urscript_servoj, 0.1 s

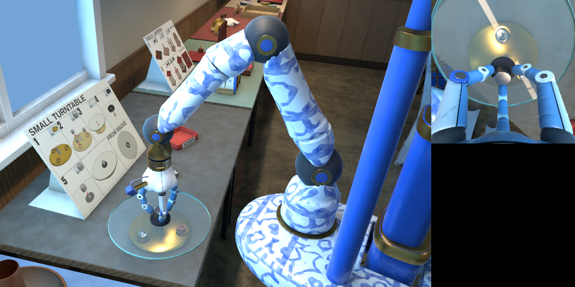R joints -23 23 3 119 -2 38 71, 416 168 78, 0 0 -100, 72 -70 0, 38, tips 0 -27 147, 23 14 147, -24 13 147. Torso joints 508. Base. Camera -69 815 770, 39 -77 -51, -87 -48 6
servoj([-0.4004, 0.4094, 0.0473, 2.0724, -0.0317, 0.6642, 1.2373])
rq_move(188)
set_thumb([0.000, -0.027, 0.147])
set_index([0.023, 0.014, 0.147])
set_middle([-0.024, 0.013, 0.147])
set_torso([0.508])
set_base([0.000, 0.000, 0.0000])

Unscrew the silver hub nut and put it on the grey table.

servoj([-0.5074, 0.4101, -0.0793, 2.0730, 0.0537, 0.6638, 1.6842])
set_index([0.022, 0.013, 0.147])
set_middle([-0.024, 0.012, 0.147])
set_base([0.000, 0.000, 0.0003])
